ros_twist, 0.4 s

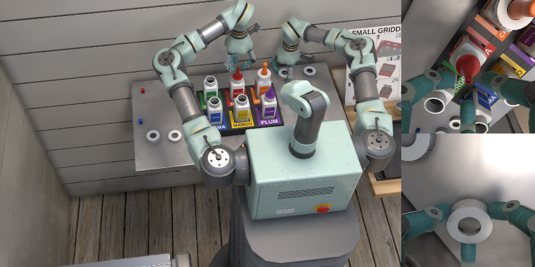R 636 -128 32, 5 0 -100, -53 85 -3, 44, tips 0 -28 147, 27 16 147, -26 16 147. L 532 84 212, 0 -1 -100, -38 -93 1, 32, tips 0 25 147, 21 -12 146, -20 -12 146. Base. Camera -661 318 1497, 58 -5 -81, -11 -99 -2

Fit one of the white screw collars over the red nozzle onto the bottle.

right_twist: {linear: {x: -0.107, y: 0.023, z: 0.185}, angular: {x: 0.00, y: 0.00, z: 0.79}}
right_gripper: {position: 0.027}
right_thumb: {thumb_x: 0.000, thumb_y: 0.034, thumb_z: -0.016}
right_index: {index_x: -0.043, index_y: -0.026, index_z: -0.022}
right_middle: {middle_x: 0.047, middle_y: -0.028, middle_z: -0.025}
left_twist: {linear: {x: -0.099, y: 0.077, z: 0.071}, angular: {x: 0.00, y: 0.00, z: -0.61}}
left_gripper: {position: 0.035}
left_thumb: {thumb_x: 0.000, thumb_y: 0.000, thumb_z: 0.000}
left_index: {index_x: 0.000, index_y: 0.000, index_z: 0.000}
left_middle: {middle_x: -0.003, middle_y: -0.001, middle_z: 0.000}
cmd_vel: {linear: {x: 0.000, y: 0.000}, angular: {z: 0.000}}
